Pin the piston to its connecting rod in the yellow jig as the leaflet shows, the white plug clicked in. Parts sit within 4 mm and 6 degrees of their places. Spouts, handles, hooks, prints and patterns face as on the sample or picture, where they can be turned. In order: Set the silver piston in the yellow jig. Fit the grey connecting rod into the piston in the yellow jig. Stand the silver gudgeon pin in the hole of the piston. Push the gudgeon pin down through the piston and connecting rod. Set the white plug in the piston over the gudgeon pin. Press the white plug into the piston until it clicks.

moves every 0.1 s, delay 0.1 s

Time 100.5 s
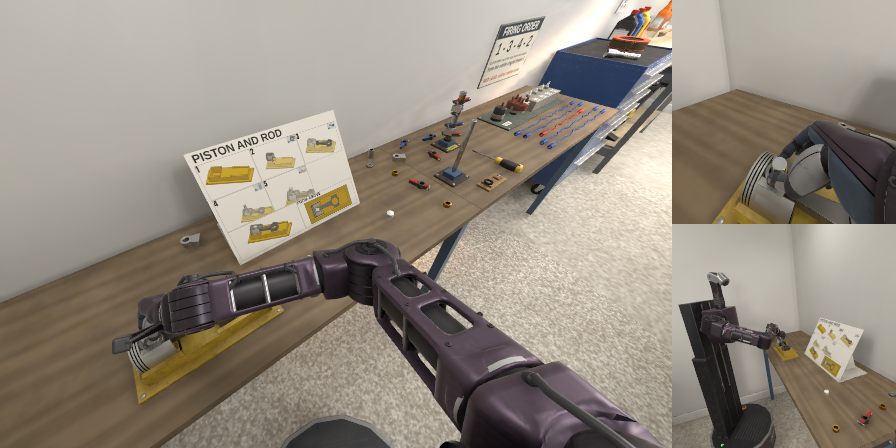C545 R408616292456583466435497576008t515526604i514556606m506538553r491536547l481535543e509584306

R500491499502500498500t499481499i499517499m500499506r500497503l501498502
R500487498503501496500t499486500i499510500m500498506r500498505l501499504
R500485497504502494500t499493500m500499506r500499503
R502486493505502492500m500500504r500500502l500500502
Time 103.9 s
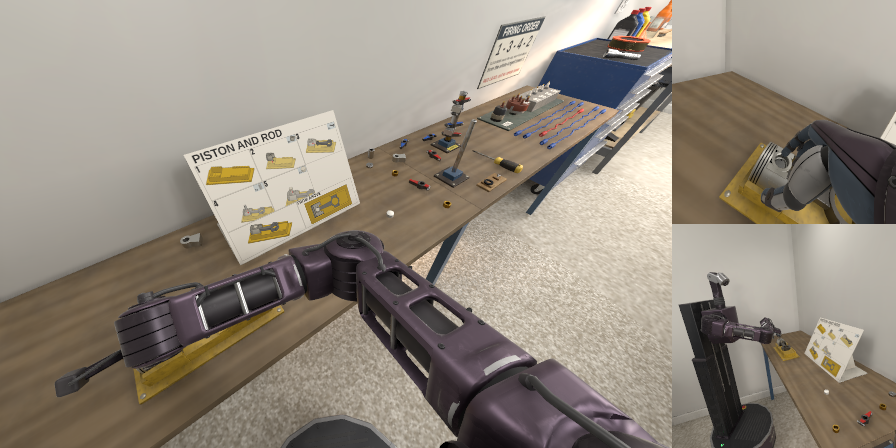C545 R413611286472593478438500579030t513510604i513567605m506537562r492534555l482533550e502578306

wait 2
Ri500501500
Rt500495501i500506501
Rt500488501i500513501
Rt500483499i500517499
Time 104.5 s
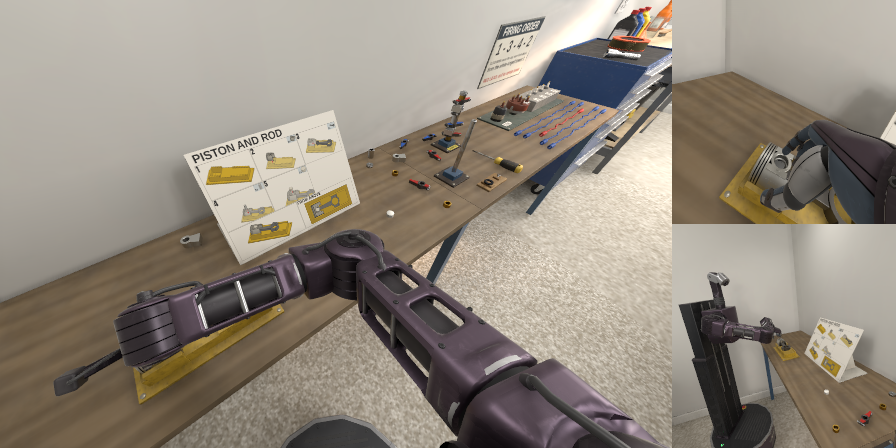C545 R413611286472593478438500578035t513507605i512573606m506537562r492534555l482533550e502578306

Rt500485498i500513498
hold
hold
hold
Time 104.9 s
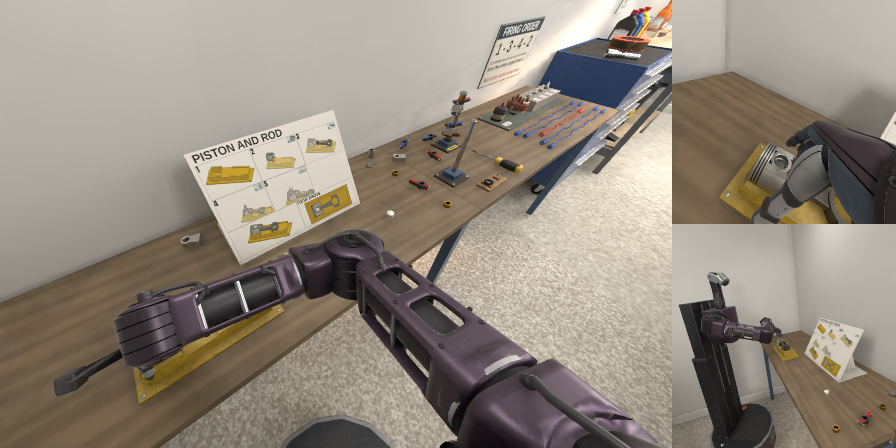C545 R413611286472593478438500578059t513490603i512587605m506537562r492534555l482533550e502578306

hold
R503499502500501500500t500508501i500492499e503496503
R508498506500502500500t500513498i500488493e507491507
R517498513500505501500t500515491i500487490e516487512
R526499520500508501500t500512487i500490488e525492513
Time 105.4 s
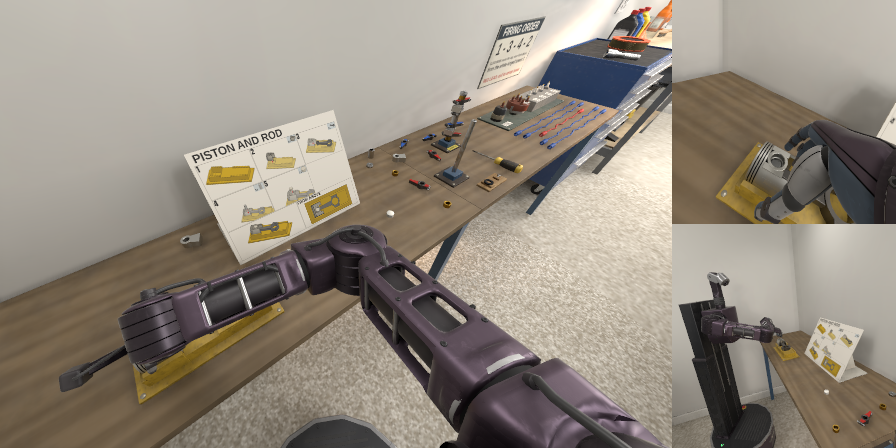C545 R415611288471593478439500580043t513500603i512575601m506537562r492534555l482533550e503576307

R535499528500510501500t500509489i501491493e535496514
R542500533500512501500t500503499i501499499e542487517
R546500537500514502500t500509499i501492497m500500498r500500498l500500499e543473518
R547500538501514502500t500503498i500497499m499500500r500501500l500499500e545465517
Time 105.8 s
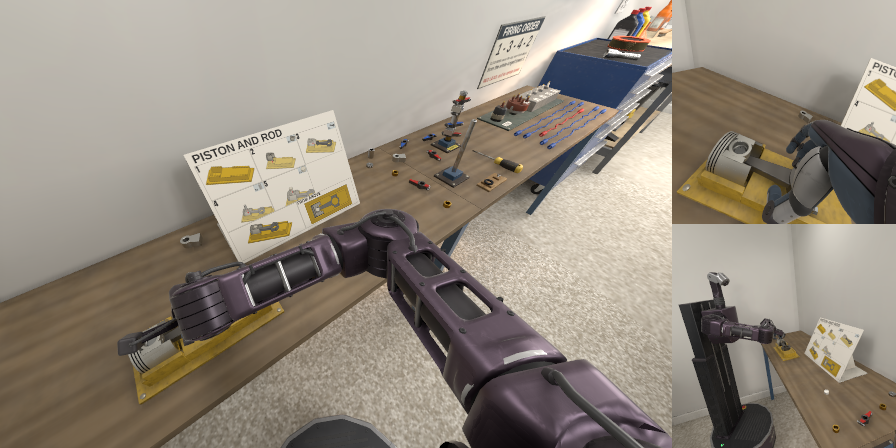C545 R428611298467593483451499587029t513510593i513567593m506537562r492534555l482533550e515573312

R546500538500514502500i500498499r500500501e545474511
R546500537500514501500t501500498m500500501r500500501e545488505
R546501536500514501500e546496501
R546501536500514501500t500501500e547499498
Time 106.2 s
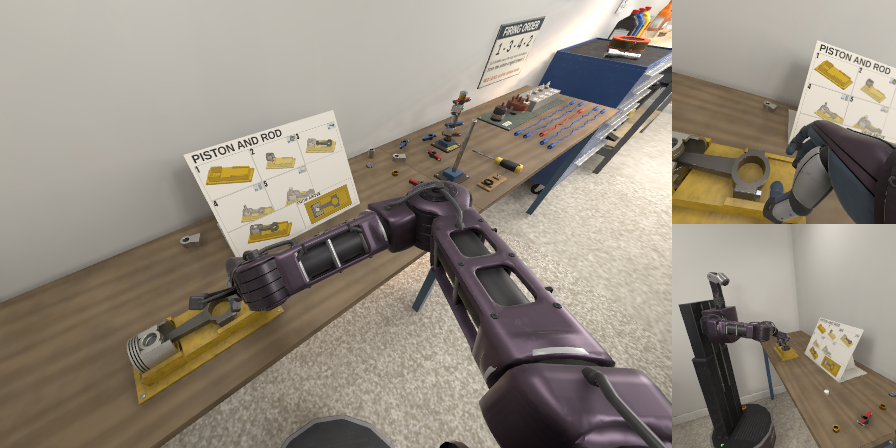C545 R445611313461592489468497595024t513514590i513564592m505537562r492534556l482532550e532563317

R546500537500514501500e546497496
R546500537500514501500e545498493
R545500537500513501500e543498491
R545500537500514502500e540498489
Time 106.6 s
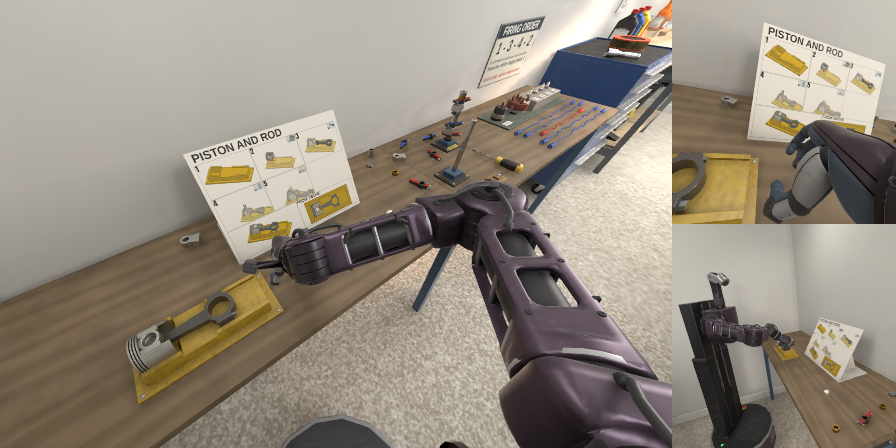C545 R463611328458591497486497599023t513515590i513564592m505537562r492534556l482532550e549563315

R545500537501514502500e537497488
R545499537501514501500
R545500537500514501500
R546500537500514501500
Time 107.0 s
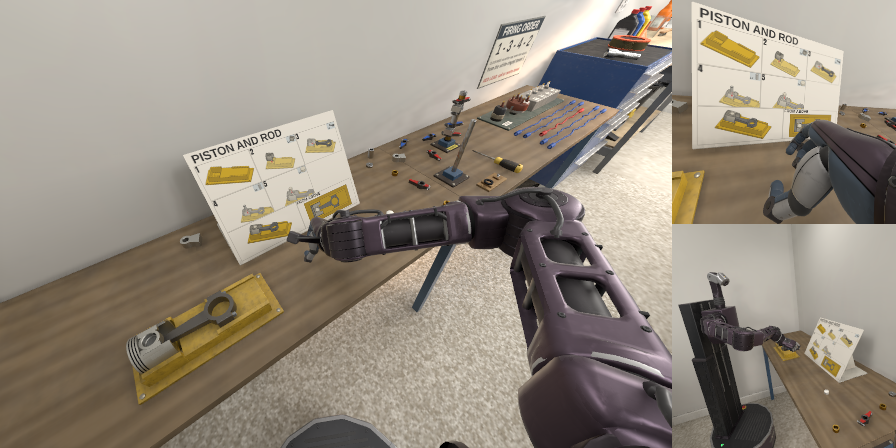C545 R480611342456590505504497600023t513515590i513564592m505537562r492534556l482532550e564562311

R546500536500514502500
R545499537501514502500
R545500537501514502500
R544500536500514501500
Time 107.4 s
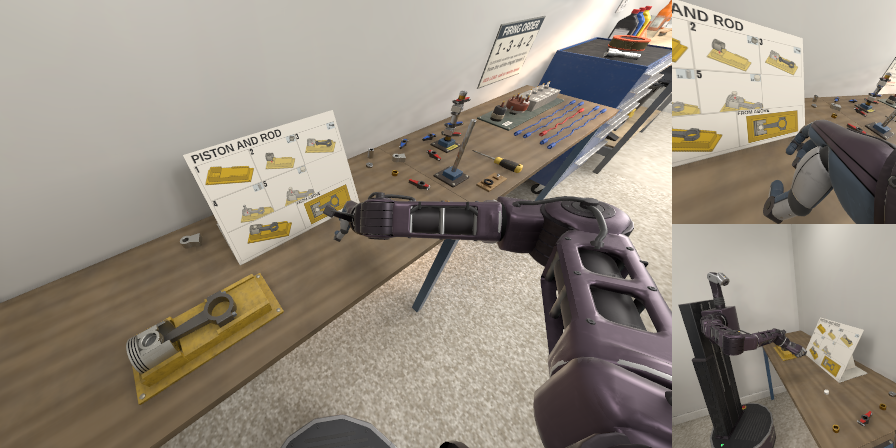C545 R498611357455589513522497598023t513515590i513564592m505537562r492534556l482532550e574562306

R545500536500514501500
R545501536500514501500e509498494
R544505536501514502500e507499495
R543509536501514502500
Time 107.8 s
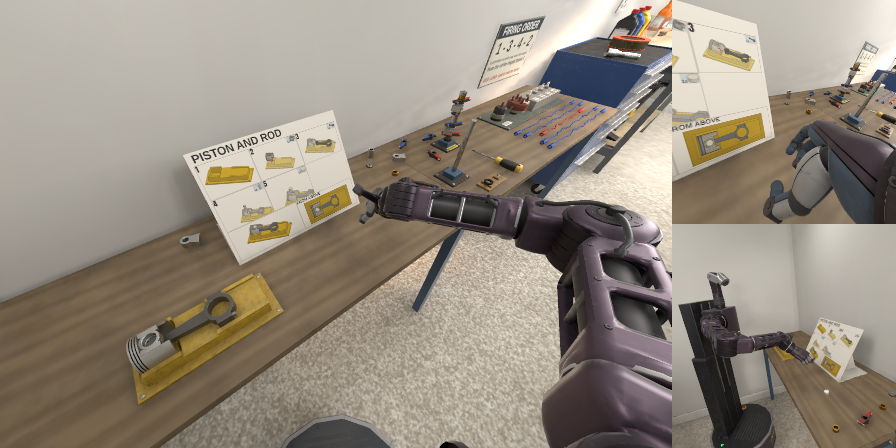C545 R515611371457588520539498592023t513515590i513564592m505537562r492534556l482532550e579561302

R542516534501514501500
R540522532500514501500
R537526530500514501500
R532527526501512501500
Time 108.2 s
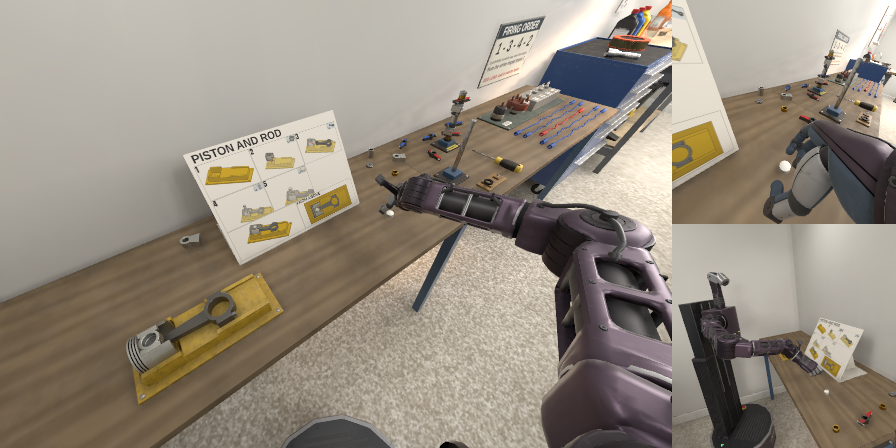C545 R531618385459587528555499583023t513515590i513564592m505537562r492534556l482532550e579564302

R524526520501510501500
R516523513501508501500e488510506
R508516507e492506503
R503510502500503500500
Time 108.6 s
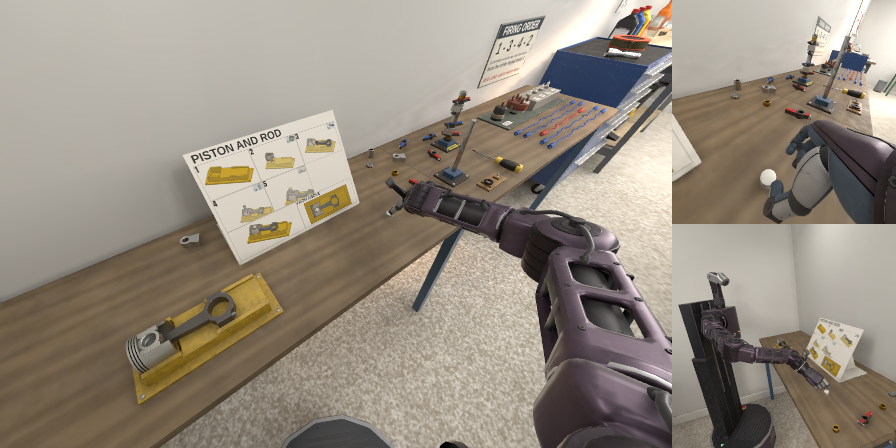C545 R540627392461586533565500576023t513515590i513564592m505537562r492534556l482532550e575569304

hold
R499501499
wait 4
R498499499
hold
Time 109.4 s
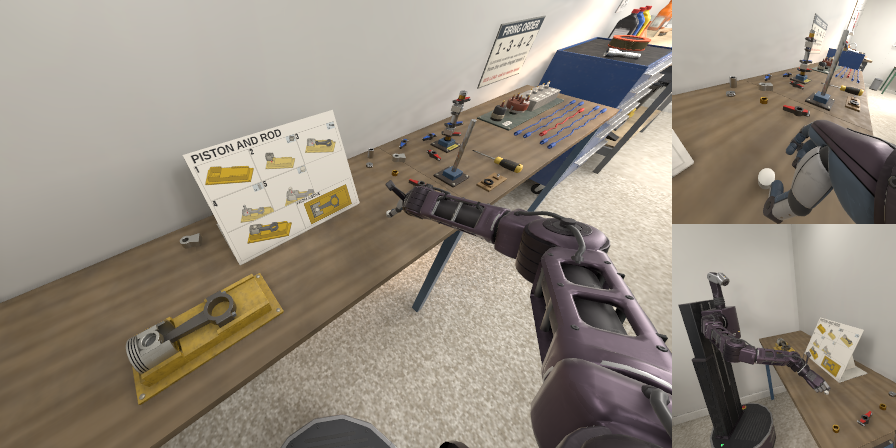C545 R541629393462586534566500575023t513515590i513564592m505537562r492534556l482532550e573570304

hold
hold
R498501499
R497504500
R495510502
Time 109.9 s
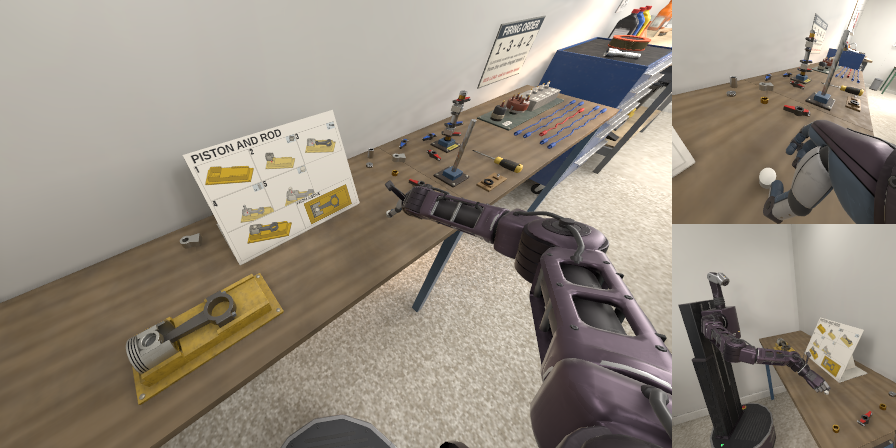C545 R540630393462586534566500575023t513515590i513564592m505537562r492534556l482532550e573570304

R493515504
R492518504
R492517505
R494513503
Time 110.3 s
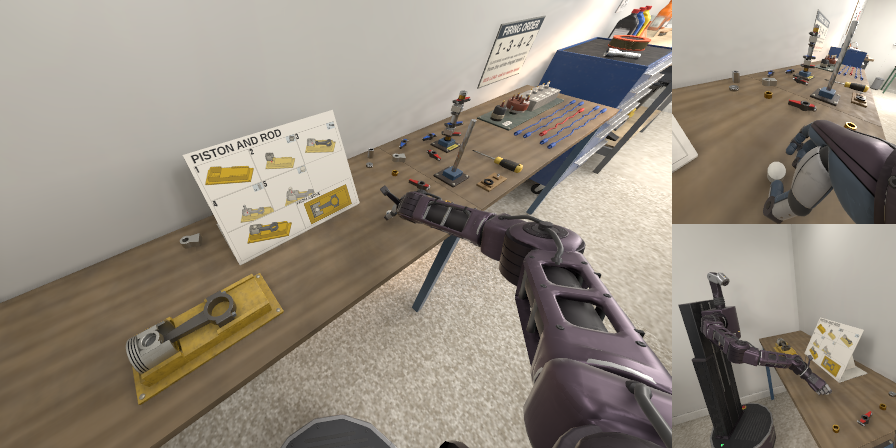C545 R538636395462586534566500575023t513515590i513564592m505537562r492534556l482532550e569573306

R497508502
R498503500
hold
hold
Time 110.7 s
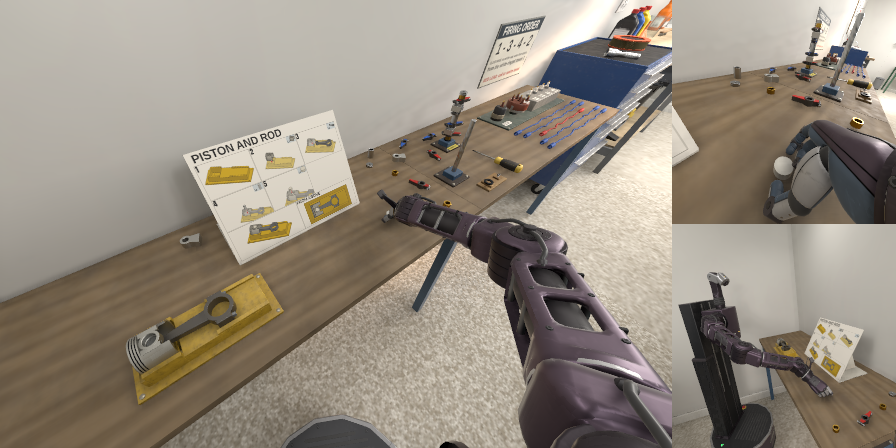C545 R537639396462586534566500575023t513515590i513564592m505537562r492534556l482532550e565576306

hold
Rt501504500i501495500
hold
Ri501495500
Rt500502500i500495500
Rt500502500i500495500
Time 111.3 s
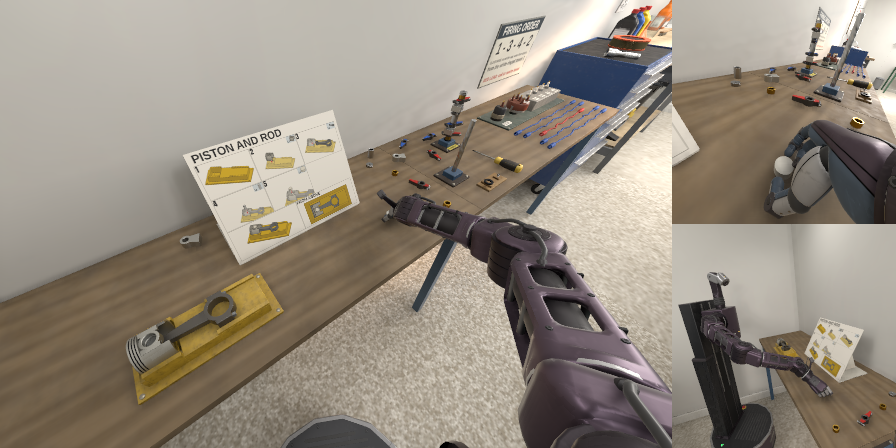C545 R537639396462586534566500575017t514518590i514559592m505537562r492534556l482532550e565576307

Rt500503500i500495500
Rt500503500i500495500
Rt501504500i501495500
Rt500501499i500498499
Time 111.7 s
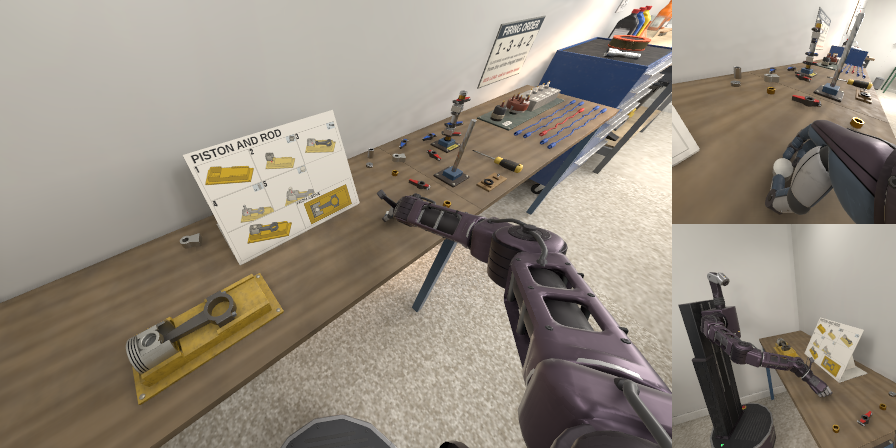C545 R537639396462586534566500575012t514521591i515554592m505537562r492534556l482532550e565576307

Rt500504498i501495497m500500498r500500498l500501499
Rt500507496i501492495m500500497l501500498
Rt500507497r500500497l501500498
Rt501508497i502490496m500500497l501500498
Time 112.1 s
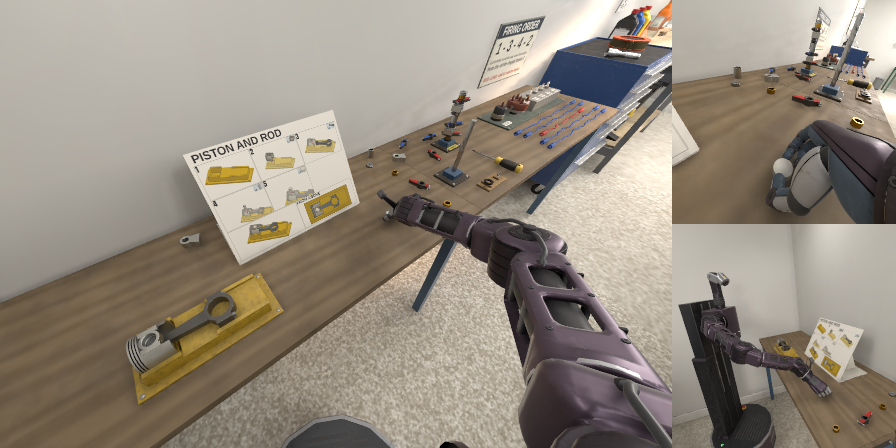C545 R537639396462586534566500575010t514522590i515554592m505537561r492534554l482533549e565576306

Rt500508497r500500498l500500498
Rm500500497r500500498l500500498
hold
Rm500500497r500500498l500501498
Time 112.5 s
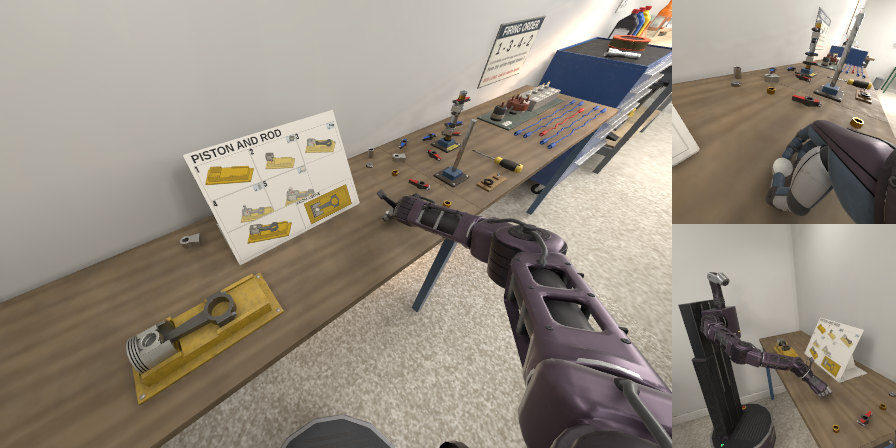C545 R537639396462586534566500575010t515523591i515554592m505537557r492534552l482533546e565576307

hold
R499495499i501490495m500500498r500500498l500501498
R499490498501499500500
R495481496501498500500
R490475491500497500500i502490495m500501499r500501499l500501499
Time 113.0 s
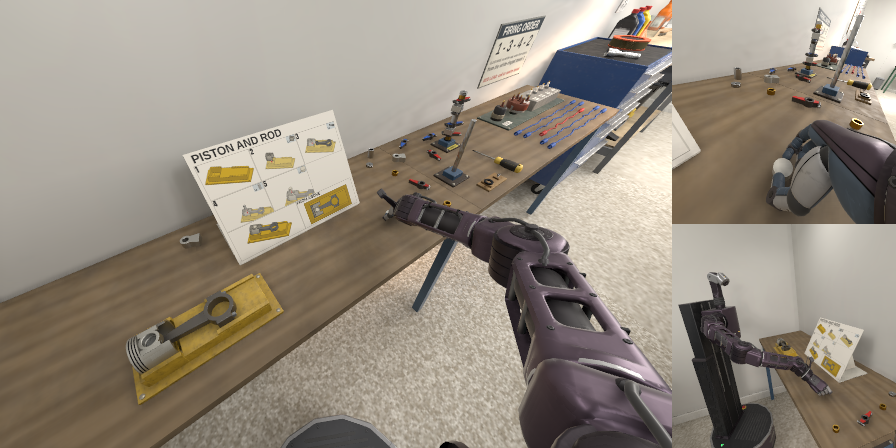C545 R537637395462586534566500575010t515523591i515554592m505537554r492533549l482534544e566575306

R480468485500494500500e515481498
R472465478500491500500
R464464472500489500500
R460465468500488500500r500501499
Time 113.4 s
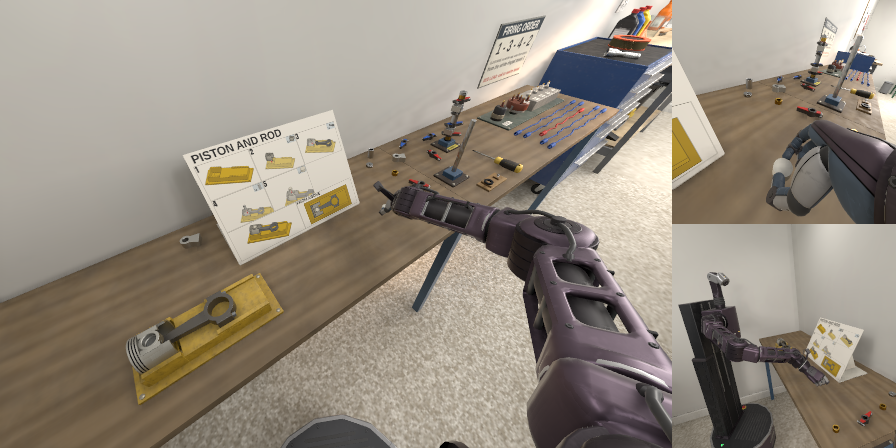C545 R531627391460586531561500579010t515523591i515554592m505538553r492534548l482535543e572569305

R457467466500487500500
R456470465500486500500e505485500
R454477464500486500500e499489503
R453484463500486500500e496493504
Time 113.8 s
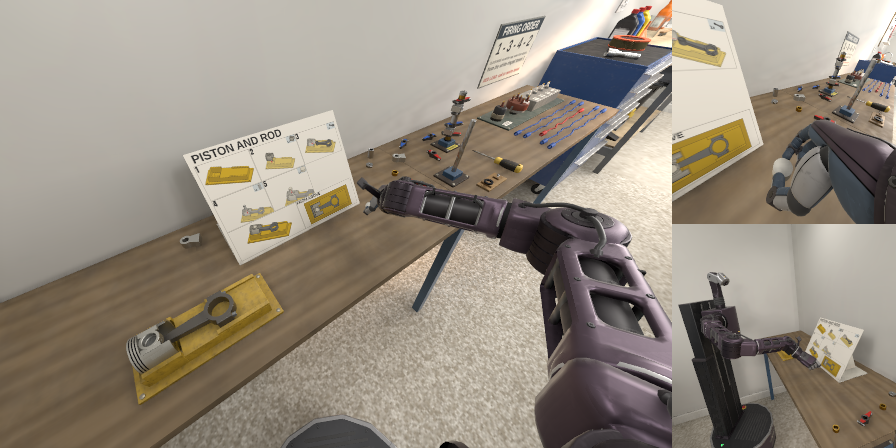C545 R515615378455586525548499588010t514523591i515554592m505538553r492535547l482535543e575564304

R451491462499486500500e491498506
R451495462499487500500e486501508
R450498461500487500500e483503509
R449500460500487500500e480505510
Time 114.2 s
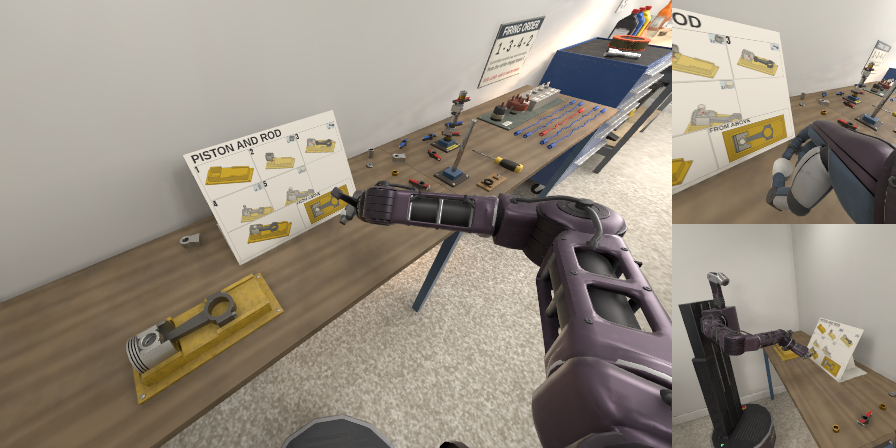C545 R498610364452586516531500595010t515523591i515554592m505538553r492535547l482535543e572562307

R449500460500486500500e476504511
R449500460500487500500e474506511
R450500460500487501500e471504511
R450500460500487500500e469507510
